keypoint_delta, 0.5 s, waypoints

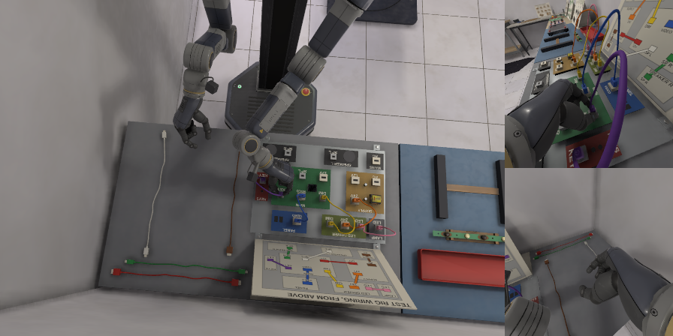R -144 977 325, 35 81 -47, -80 0 -61, 17, tips 16 25 124, 15 70 125, 6 44 74, -10 40 66, -22 39 59. L 104 1158 204, 2 88 -47, -100 6 8, 1, tips 16 -36 124, 17 -59 125, 7 -45 63, -10 -44 56, -22 -42 51. Base. Camera 1206, 1 97 24, 100 -1 0

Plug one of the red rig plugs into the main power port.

R500500499t500500500i500501500m500500500r500500499l501500499 L502510500504502502495502503t502472488i504528486m500500500r500500500l500500500
